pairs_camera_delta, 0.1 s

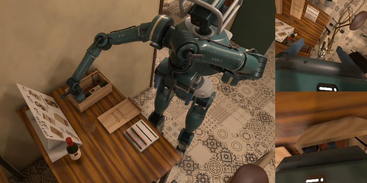R -378 70 1490, -1 55 83, -69 -61 40, 35. L 116 4 767, -4 61 79, 82 47 -33, 110. Base. Camera 2025, 4 -61 -79

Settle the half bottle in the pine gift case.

R: position x=+0 y=+0 z=+0 rotation rx=-4.5 ry=+2.9 rz=-2.4 | L: position x=+0 y=+0 z=+0 | base forward=+0 left=+0 turn_left=+0.0
